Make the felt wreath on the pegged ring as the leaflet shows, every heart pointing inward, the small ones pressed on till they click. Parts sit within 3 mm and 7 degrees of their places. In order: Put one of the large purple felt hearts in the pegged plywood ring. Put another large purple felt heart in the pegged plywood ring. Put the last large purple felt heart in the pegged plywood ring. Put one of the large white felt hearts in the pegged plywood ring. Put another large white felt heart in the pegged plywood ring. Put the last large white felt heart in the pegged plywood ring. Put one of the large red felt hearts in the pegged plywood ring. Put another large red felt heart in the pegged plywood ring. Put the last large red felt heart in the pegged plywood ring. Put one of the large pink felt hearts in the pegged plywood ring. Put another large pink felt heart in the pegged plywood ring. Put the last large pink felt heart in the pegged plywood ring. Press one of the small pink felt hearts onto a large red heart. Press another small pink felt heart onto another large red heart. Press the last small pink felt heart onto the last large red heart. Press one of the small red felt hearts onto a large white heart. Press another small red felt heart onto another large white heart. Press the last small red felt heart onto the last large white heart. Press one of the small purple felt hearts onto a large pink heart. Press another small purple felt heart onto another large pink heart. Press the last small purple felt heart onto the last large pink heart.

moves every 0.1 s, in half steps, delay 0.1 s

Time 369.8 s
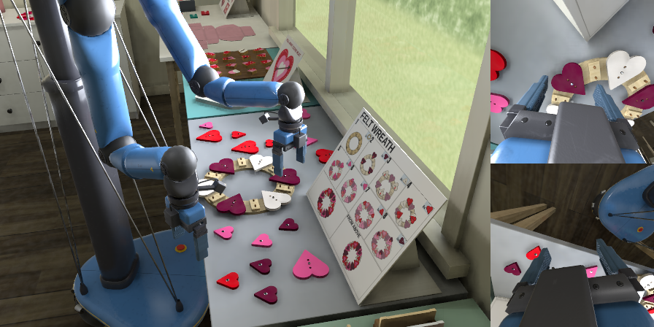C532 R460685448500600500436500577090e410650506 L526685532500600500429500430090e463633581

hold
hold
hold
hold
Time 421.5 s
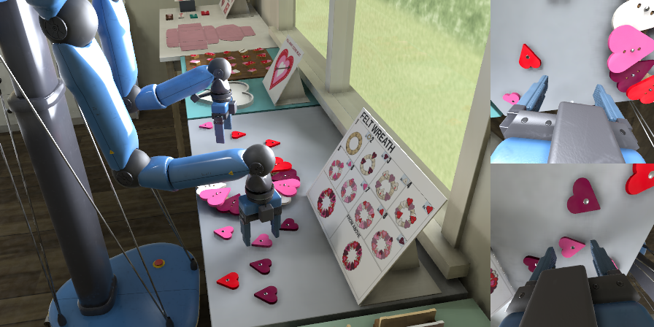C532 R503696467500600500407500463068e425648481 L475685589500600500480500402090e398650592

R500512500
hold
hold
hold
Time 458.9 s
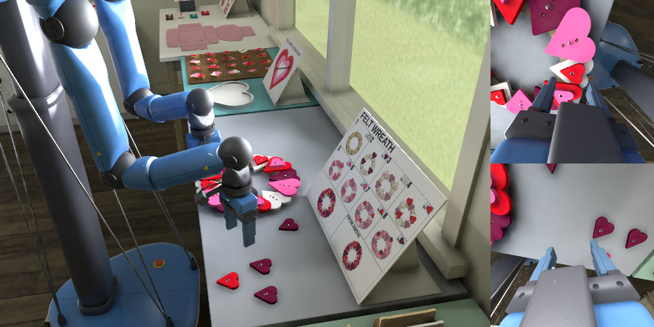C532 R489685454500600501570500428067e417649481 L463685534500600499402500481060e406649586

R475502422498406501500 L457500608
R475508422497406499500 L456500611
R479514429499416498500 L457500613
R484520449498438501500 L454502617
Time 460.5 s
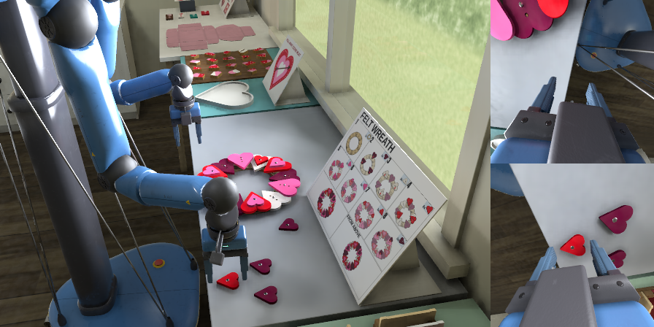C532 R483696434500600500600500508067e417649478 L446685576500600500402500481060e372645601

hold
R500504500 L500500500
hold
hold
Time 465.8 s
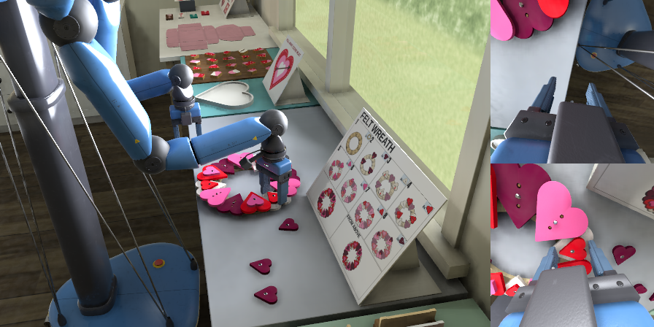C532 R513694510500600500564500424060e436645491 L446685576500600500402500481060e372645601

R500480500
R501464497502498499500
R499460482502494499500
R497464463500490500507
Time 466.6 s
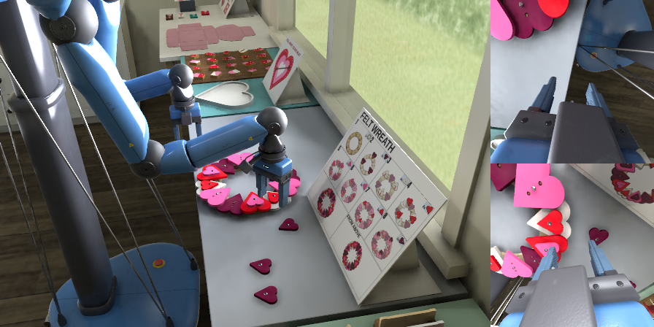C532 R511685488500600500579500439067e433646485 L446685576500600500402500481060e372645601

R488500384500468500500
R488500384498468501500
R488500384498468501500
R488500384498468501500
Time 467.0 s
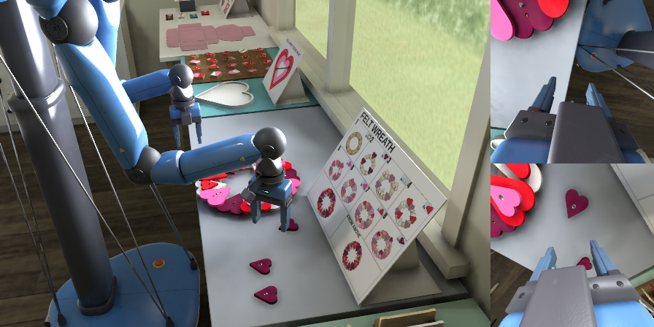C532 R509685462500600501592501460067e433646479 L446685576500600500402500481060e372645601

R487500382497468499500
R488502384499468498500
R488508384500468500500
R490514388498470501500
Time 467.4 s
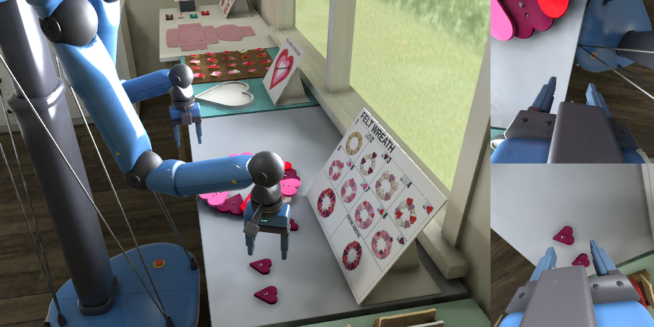C532 R506686436500600501599500484067e436644470 L446685576500600500402500481060e372645601

R493520416497478499500
R496522449497486499500
R499516478
R500508496
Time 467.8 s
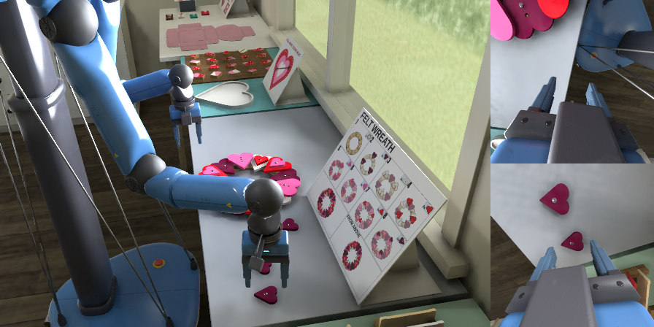C532 R505690423500600500600500496067e438642466 L446685576500600500402500481060e372645601

R500504500
hold
hold
R498520501
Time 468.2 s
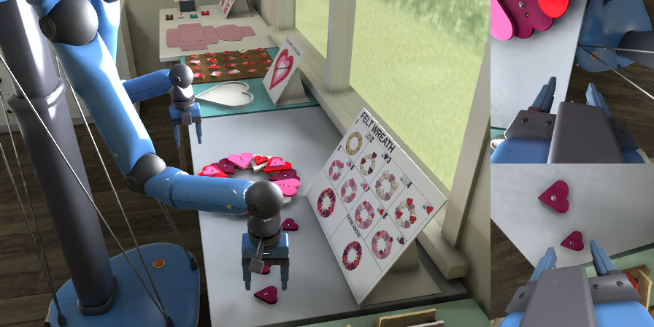C532 R505690423500600500600500496067e438642465 L446685576500600500402500481060e372645601

R498538501
R498536501
R500522500500500500476
R500510500
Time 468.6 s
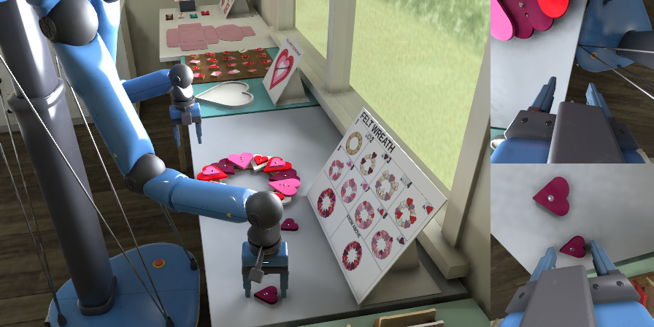C532 R504698423500600500600500496067e437642466 L446685576500600500402500481060e372645601

hold
R500500500
hold
hold
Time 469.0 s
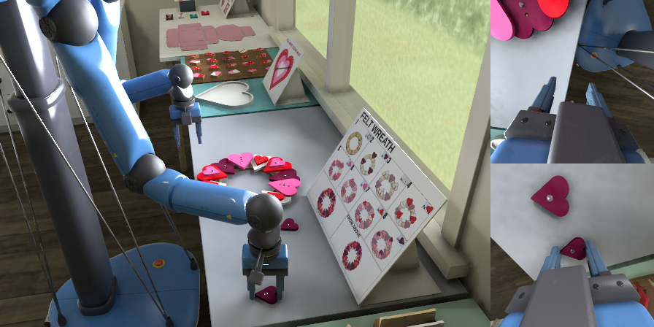C532 R504698423500600500600500496047e437642466 L446685576500600500402500481060e372645601

hold
hold
R500482500
R499464503
R494454517500512500500
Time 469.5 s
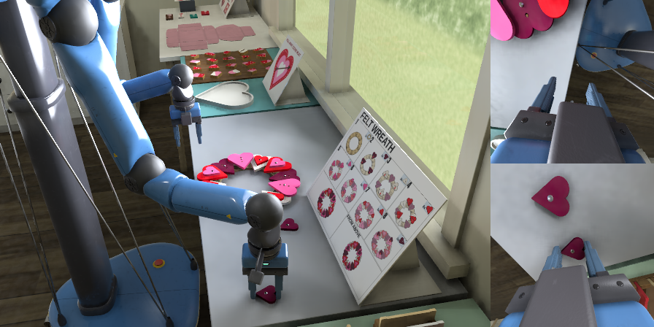C532 R504695423500600500600500496045e437642466 L446685576500600500402500481060e372645601

R485452539500530500500
R472460576500558500500
R461472608500580500500
R457486617500590500500
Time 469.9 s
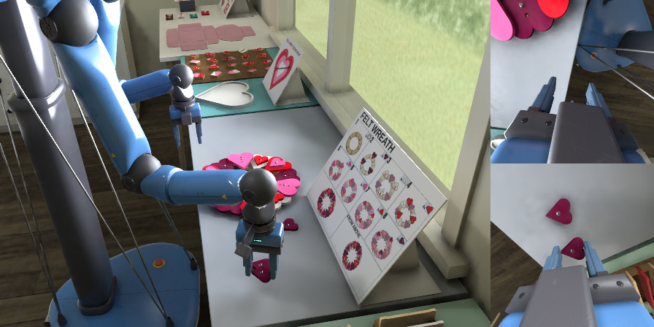C532 R501687432500600500596500472045e433645471 L446685576500600500402500481060e372645601

R456496616503590501500
R460500614503588501500
R460502611503586501500
R459502609503584501500
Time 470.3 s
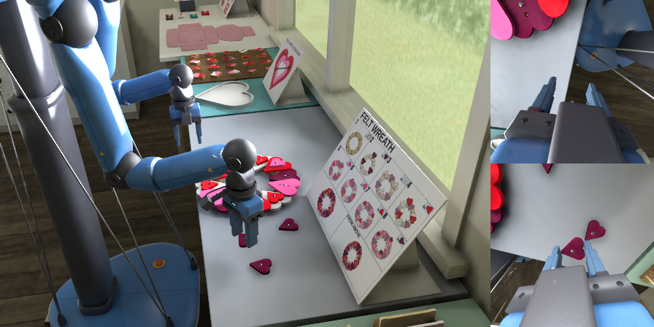C532 R491685461500600499550499413045e415649483 L446685576500600500402500481060e372645601

R461502608500582500500
R462502605500582500500
R462502603503580501500
R464502602503578501500
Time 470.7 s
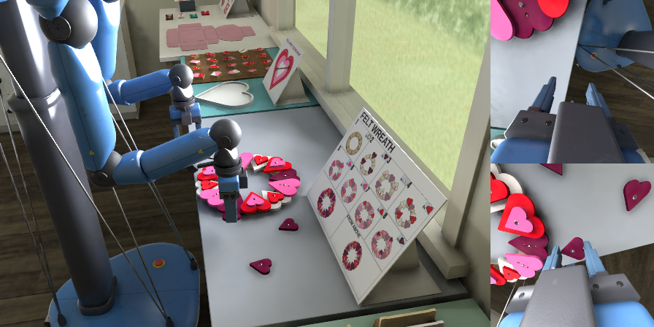C532 R482685485500600499489499401045e405649485 L446685576500600500402500481060e372645601

R464500602503578501500
R464500602502578499500
R469502585502566499500
R477504560503546501500
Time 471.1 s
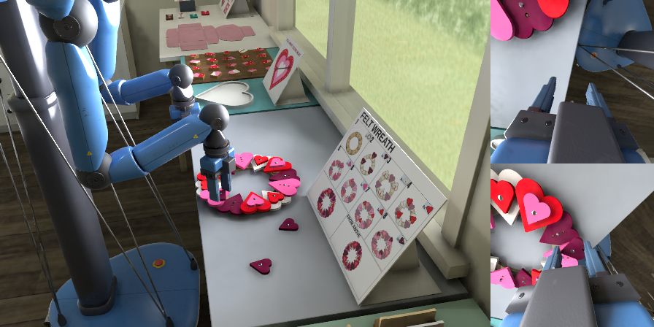C532 R474685507500600499436499423045e402649483 L446685576500600500402500481060e372645601

R488506535503526501500
R496508514
R499506503
hold
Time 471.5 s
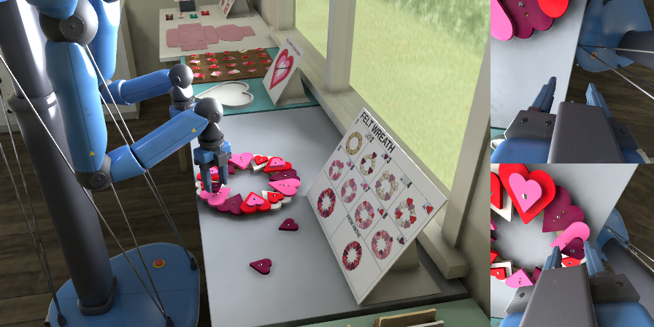C532 R472686513500600500424500435045e401649482 L446685576500600500402500481060e372645601

hold
R500502500
R501512502500502500500
R503522501
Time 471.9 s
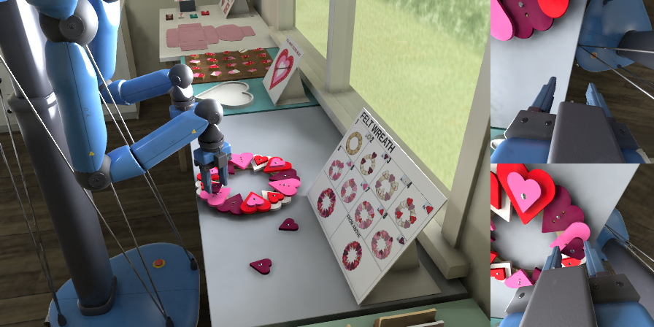C532 R472687513500600500424500435045e401649482 L446685576500600500402500481060e372645601

R503522501
R500520500500500500497
R500524500
R500524500
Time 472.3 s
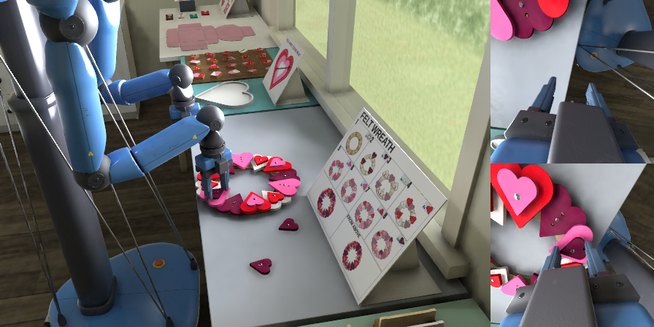C532 R472692513500600500423500436048e401649482 L446685576500600500402500481060e372645601

R500524500
R500522500500500500491
R500508500
R500496500
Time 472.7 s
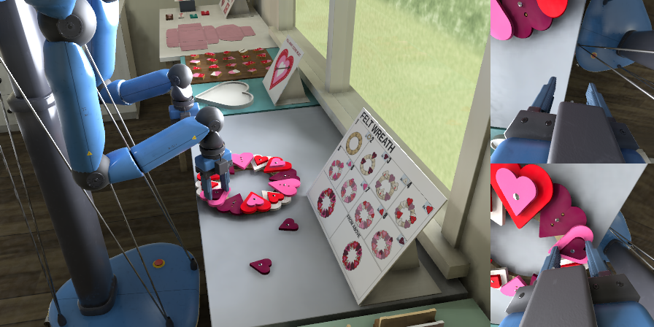C532 R472692513500600500423500436050e401649482 L446685576500600500402500481060e372645601

R500492500
hold
hold
hold
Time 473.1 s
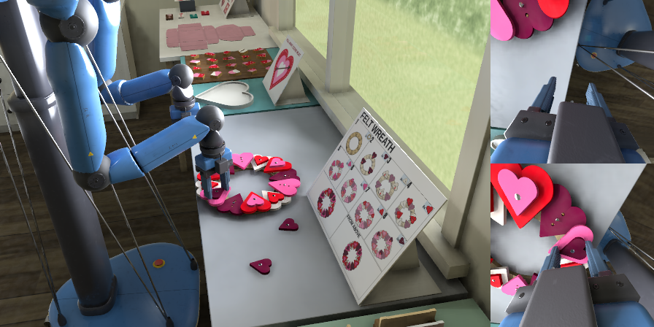C532 R472691513500600500423500436050e401649482 L446685576500600500402500481060e372645601

hold
hold
R500502500
R500506500500500500511
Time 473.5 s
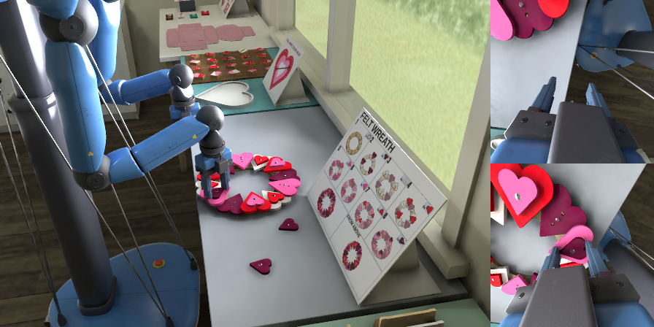C532 R472691513500600500423500436050e401649482 L446685576500600500402500481060e372645601

hold
hold
R500500500
R500498500
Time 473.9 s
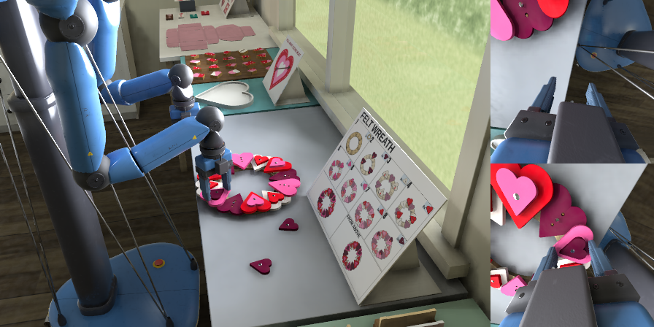C532 R472692513500600500423500436061e400649482 L446685576500600500402500481060e372645601

R500482500
R501466497
R505468485500506500500
R513478467500514500506
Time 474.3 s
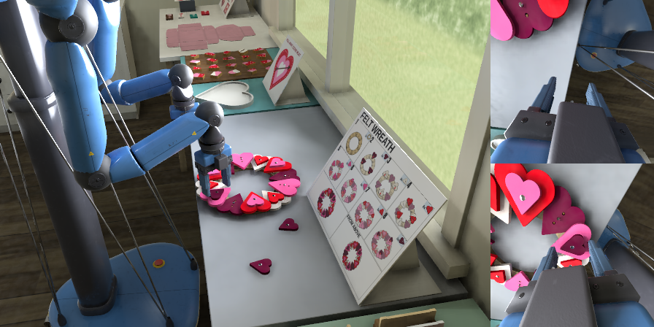C532 R473686512501600500422500437061e401649482 L446685576500600500402500481060e372645601

R529488435501526502500
R541496407501536502500
R545500395500542500500
R546500392497544499500
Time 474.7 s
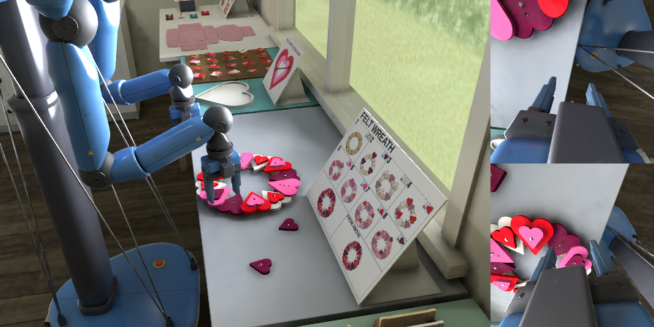C532 R481685493500600501409500459067e405649484 L446685576500600500402500481060e372645601

R546500392497542499500
R546500392497542499500
R546500392497542499500
R546502392498542501500
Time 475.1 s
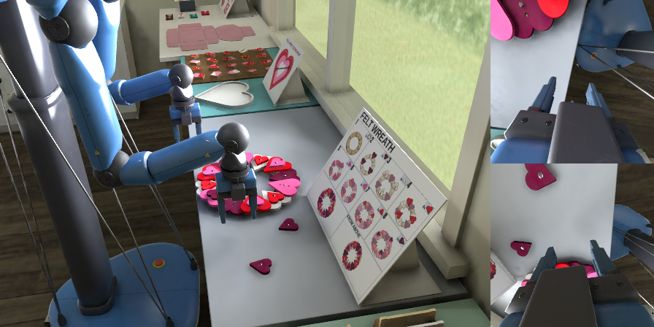C532 R490685473500600501401500486067e413649484 L446685576500600500402500481060e372645601

R546508392498542501500
R544514396497542499500
R534520423499532498500
R521522453499518498500
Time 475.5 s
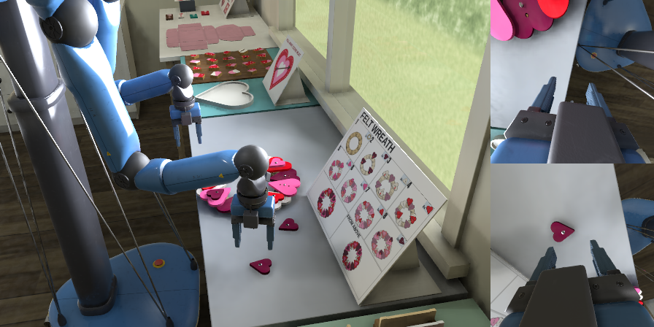C532 R500688448500600501402500520067e428647476 L446685576500600500402500481060e372645601

R509516479497508499500
R501510495
hold
hold
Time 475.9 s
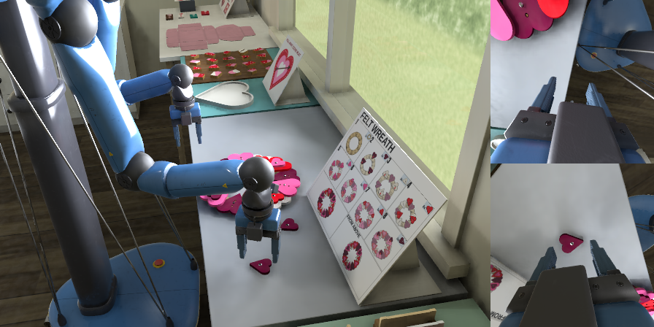C532 R501690446500600500403500523067e429646476 L446685576500600500402500481060e372645601

hold
R501520502
R501538502500498500500
R500534500
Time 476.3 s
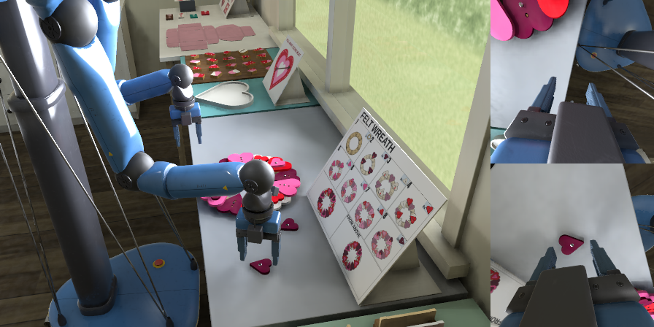C532 R502695446500600500403500522067e428647476 L446685576500600500402500481060e372645601

R502522499500500500476
R500512500
hold
hold
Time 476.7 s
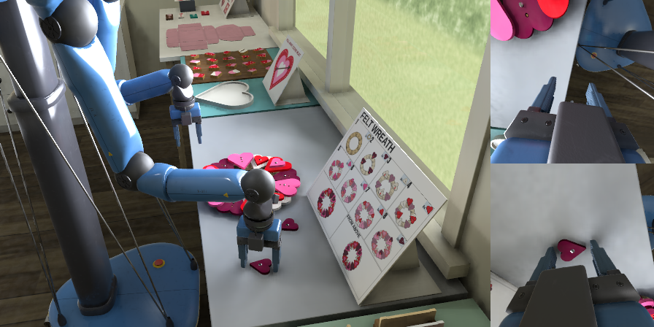C532 R502698446500600500403500522063e428647476 L446685576500600500402500481060e372645601

hold
hold
hold
hold
R500482500
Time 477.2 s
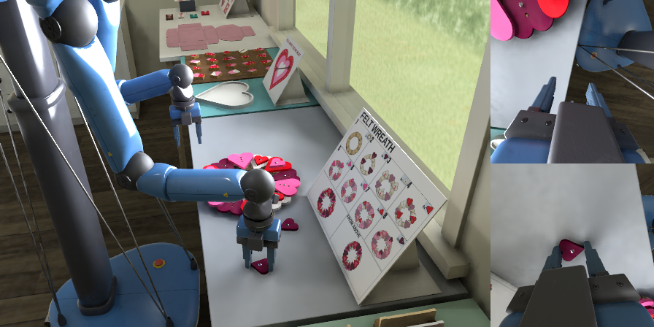C532 R502698446500600500403500522045e428647476 L446685576500600500402500481060e372645601

R502464503
R506454518
R510452538
R520460574500504500500
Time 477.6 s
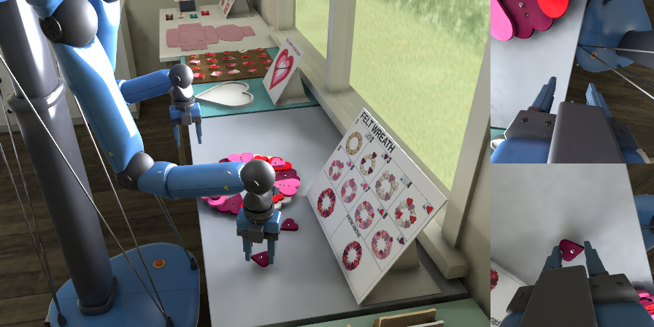C532 R502690449500600500403500523045e429646477 L446685576500600500402500481060e372645601

R527472607500506500500
R530486619500506500500
R533494620502506499500
R533500620503506501500
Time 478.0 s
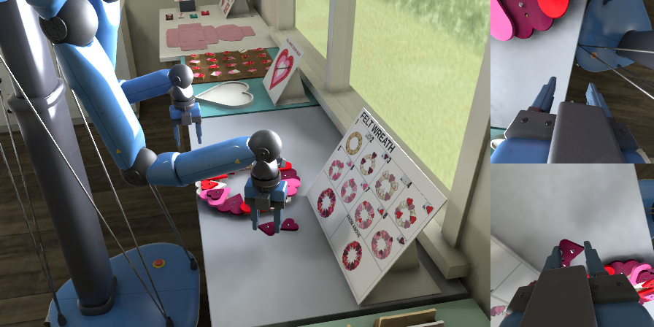C532 R508685472500600499404500527045e432646482 L446685576500600500402500481060e372645601

R533500620501506502500
R532500623500506500500
R532500623502506499500
R533500620502508499500
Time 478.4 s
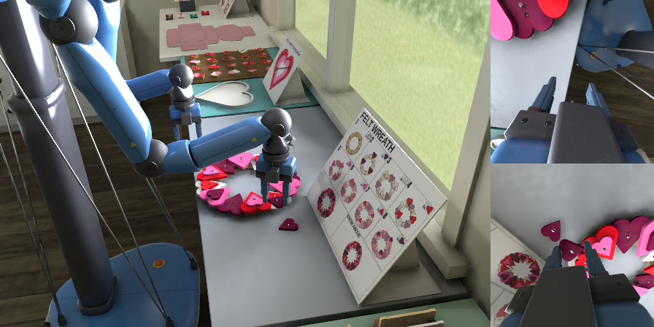C532 R515685499500600499405500531045e439643490 L446685576500600500402500481060e372645601

R532500615502506499500
R523502588502504499500
R514504552
R506506522502502499500
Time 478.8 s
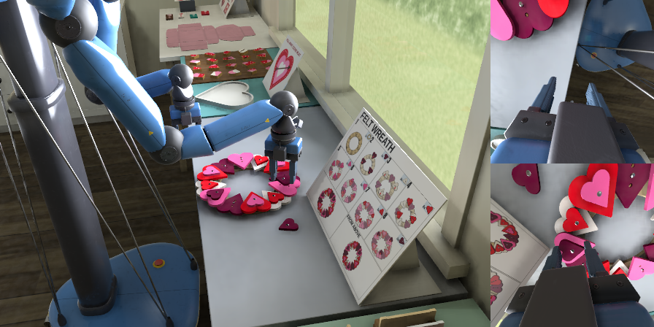C532 R521685521500600499406500535045e446640497 L446685577500600500402500481060e372645601

R501506506
hold
hold
hold
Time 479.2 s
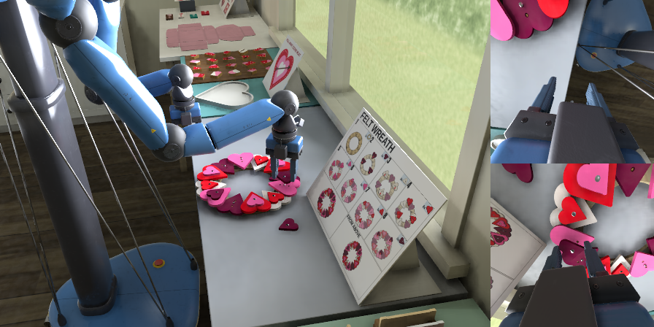C532 R521686522500600500407500535045e446640498 L446685576500600500402500481060e372645601

R503512501
R503522501
R500522500
R500520500500500500497
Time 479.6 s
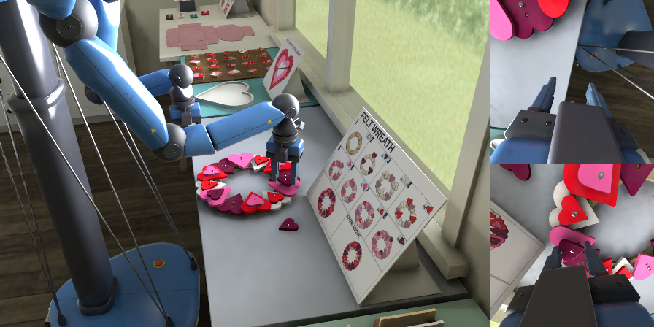C532 R522689522500600500406500535046e446640498 L446685576500600500402500481060e372645601

R500524500
R500526500
R500530500
R501522502
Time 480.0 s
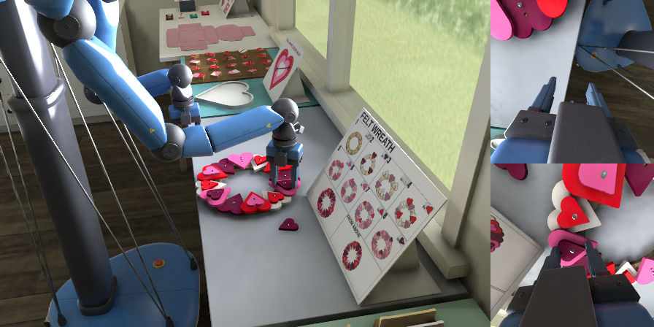C532 R522692522501600500407501536049e446640497 L445685576500600500402500481060e372645601

R500508500501500502490
R500494500
R501492502
hold
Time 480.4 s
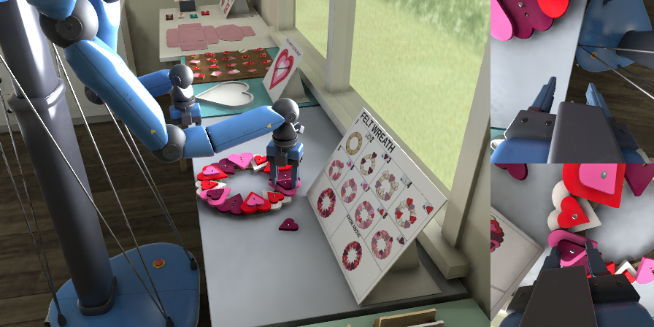C532 R522692522500600500407500535050e446640497 L446685576500600500402500481060e372645601

R498494501
hold
hold
hold
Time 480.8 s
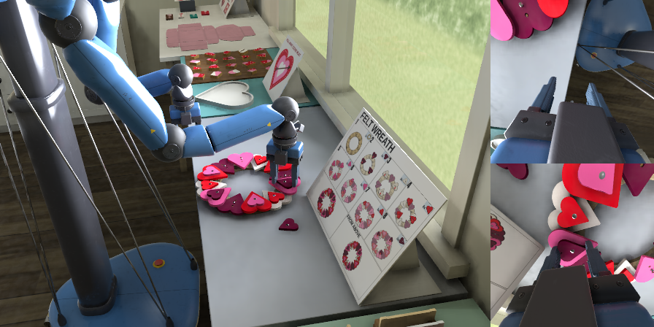C532 R522691522500600500407500536050e446640497 L446685576500600500402500481060e372645601

R500504500 L498502520
R500506500500500500511 L495502540
L494500545
R500498500 L495500542
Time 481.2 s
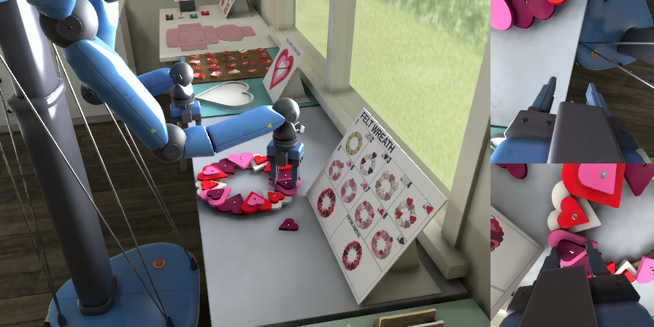C532 R522692522500600500407500536050e446640497 L445685583500600499402500481060e368644598

R500482500 L498500524
R499466498500498500500 L500500507
R499468487500492500500
R500478468498482501506
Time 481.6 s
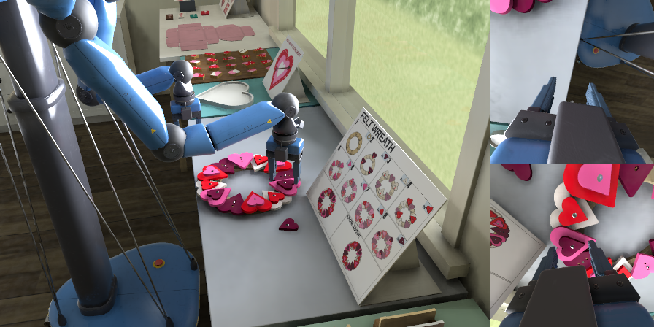C532 R522686521500600500406500533061e446640497 L445685587500600500402500481060e367644596

R499488438498466501500
R498496413500452500500
R497500403500448500500
R497502403500446500500
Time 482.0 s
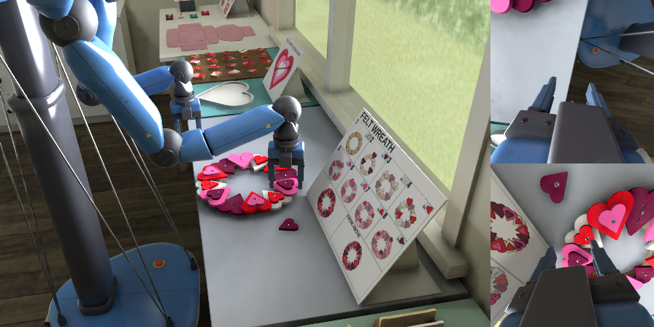C532 R522685504500600500400500501067e444642491 L445685586500600500402500481060e367644596

R498508402500446500500
R499516406498448501500
R499520431498460501500
R499522459500476500500
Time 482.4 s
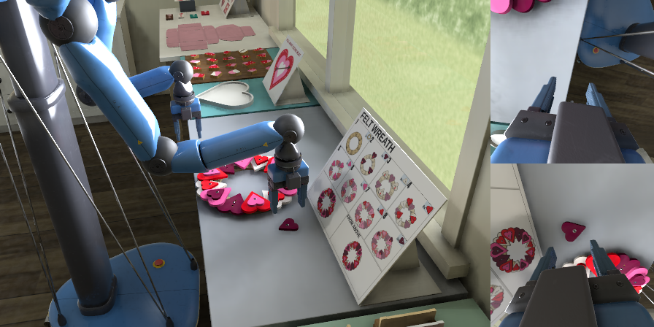C532 R521688484500600500407500464067e442642485 L445685586500600500402500481060e367644596

R499516482
R500508496497498499500
R500504500
R501502502500500500500
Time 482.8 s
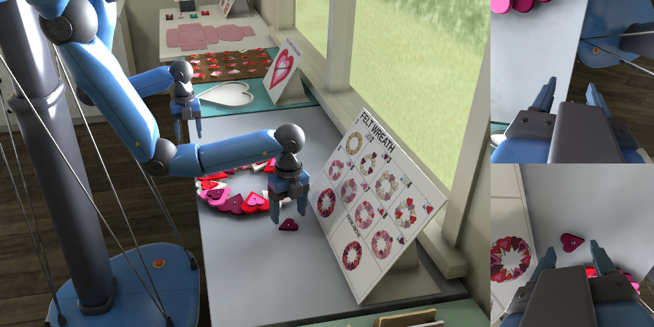C532 R521690482500600500408500460067e442643484 L445685586500600500402500481060e367644596

hold
hold
hold
hold
R496518498500498500500
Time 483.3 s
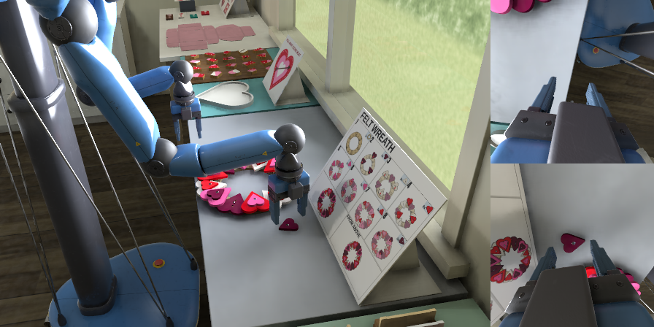C532 R521691482500600500408500460067e442643484 L445685586500600500402500481060e367644596

R495536496500494500500
R496534498
R499522498500500500476
R500512500
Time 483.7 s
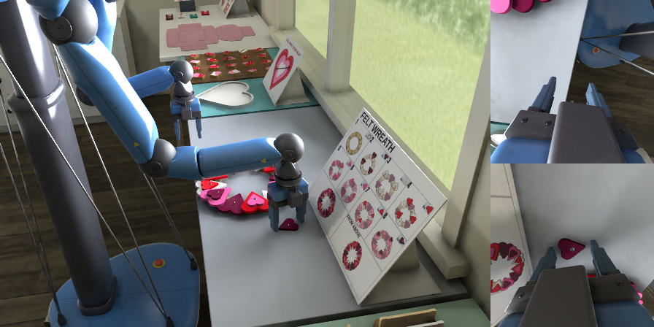C532 R521697481500600500409500458067e441643484 L445685586500600500402500481060e367644596

hold
hold
hold
hold
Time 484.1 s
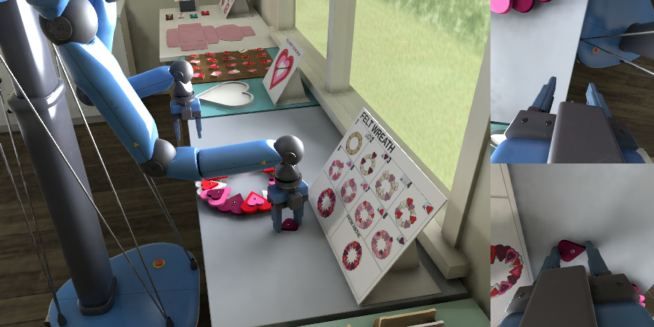C532 R521698482500600500409500458047e441643484 L445685586500600500402500481060e367644596

hold
hold
hold
R500482500
R498464501500498500500
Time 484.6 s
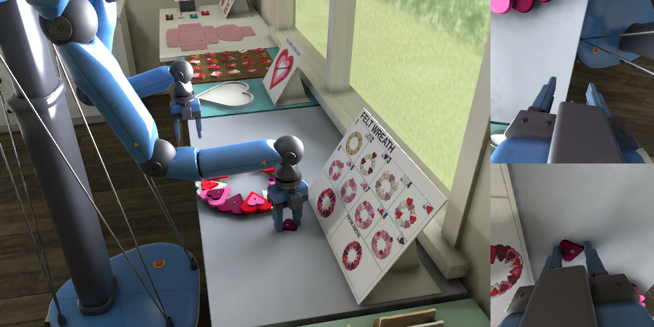C532 R521697482500600500409500458045e441643484 L445685586500600500402500481060e367644596

R493454516500492500500
R485452534500484500500
R473460564500470500500
R464472593500456500500
